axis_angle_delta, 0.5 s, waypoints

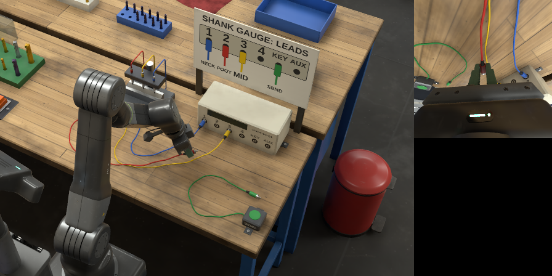R 535 -70 75, 24 -24 -94, 71 71 0, 12. Base. Camera -574 -675 1629, 58 28 -76, 47 -88 3

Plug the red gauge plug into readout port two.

position: 9.4 -1.7 -1.1; rotation: 0.00 0.00 1.00 25.0; gripper: 0.0
